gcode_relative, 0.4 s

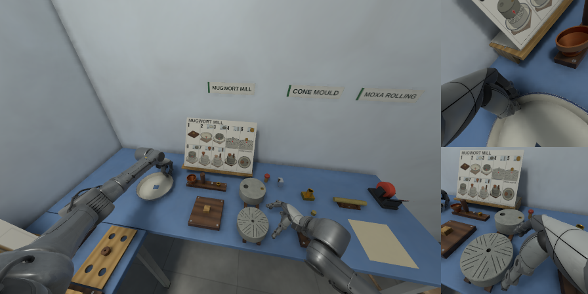R 497 -146 96, 3 53 -85, 100 0 3, 104, tips 9 -10 133, 26 112 135, 7 113 135, -11 43 71. L 734 455 17, -12 4 -99, -93 34 13, 0, tips 18 -45 133, 27 -57 134, 10 -58 134, -11 -44 68. Base. Camera 141 15 715, 80 13 -59, 16 -99 0

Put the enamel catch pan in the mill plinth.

T2 G91 G1 X0.6 Y0.0 Z10.8 A1.7 B5.5 C0.1 S0.0
T2 M100 (ring) 0.0 -0.5 -4.1
